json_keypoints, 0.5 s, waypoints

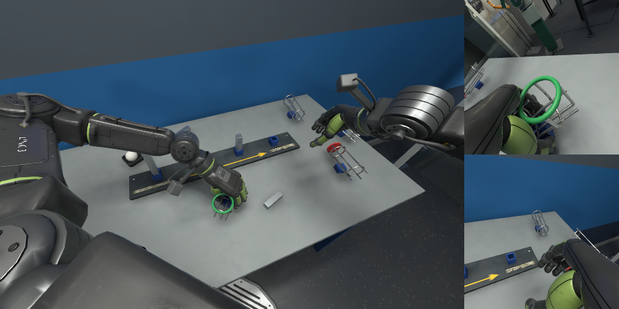R 519 -28 1051, 0 43 -90, 100 1 1, 50, tips 15 14 124, 21 80 126, 4 79 125, -12 80 121, -28 82 109. L 321 144 876, -3 -6 -100, -12 99 -5, 24, tips 16 -25 124, 21 -64 125, 4 -65 125, -12 -59 122, -28 -90 109. Base. Camera 95 32 1386, 60 27 -75, 40 -91 0
{"right": {"points": [519.2, -79.6, 1159.1, 484.3, -28.9, 1050.3, 554.4, -27.9, 1050.9], "thumb": [15.1, 14.3, 124.4], "index": [20.7, 79.6, 125.6], "middle": [4.1, 79.1, 125.2], "ring": [-12.2, 80.0, 121.4], "little": [-27.6, 82.0, 109.0]}, "left": {"points": [324.5, 150.6, 995.6, 317.9, 165.6, 874.7, 323.4, 122.1, 877.0], "thumb": [15.6, -25.2, 124.0], "index": [21.3, -63.7, 125.2], "middle": [4.1, -64.6, 124.9], "ring": [-12.4, -59.4, 121.8], "little": [-27.6, -90.1, 108.9]}, "base": [0.0, 0.0, 0.000]}

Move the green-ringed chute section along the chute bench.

{"right": {"points": [518.9, -79.4, 1159.2, 483.9, -28.7, 1050.4, 554.3, -27.6, 1051.0], "thumb": [15.0, 14.4, 124.4], "middle": [4.1, 79.9, 125.9], "ring": [-12.2, 80.2, 121.4], "little": [-27.6, 82.1, 108.9]}, "left": {"points": [324.5, 150.1, 990.4, 318.7, 158.1, 869.9, 322.2, 129.3, 871.3], "thumb": [16.7, -39.7, 120.6], "index": [20.3, -55.0, 122.2], "middle": [4.3, -58.9, 123.0], "ring": [-12.4, -59.8, 121.7], "little": [-27.6, -90.1, 109.0]}, "base": [0.0, -0.1, 0.000]}
